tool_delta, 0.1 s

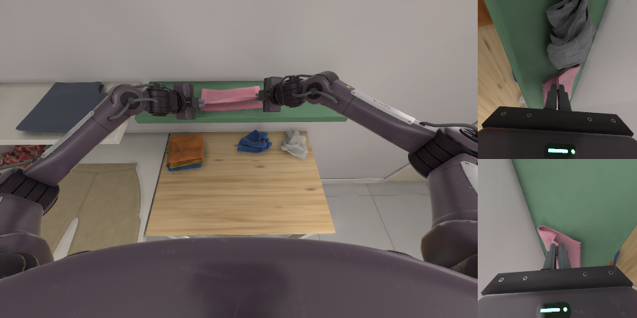R 80 456 568, -38 62 69, 0 74 -67, 4. L -144 456 532, 38 62 69, 0 -75 67, 4. Base. Head 0 58. Camera 838, 0 85 53, 100 0 0

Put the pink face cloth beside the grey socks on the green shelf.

R500500500500500500514 L500500500500500500509 B500500500
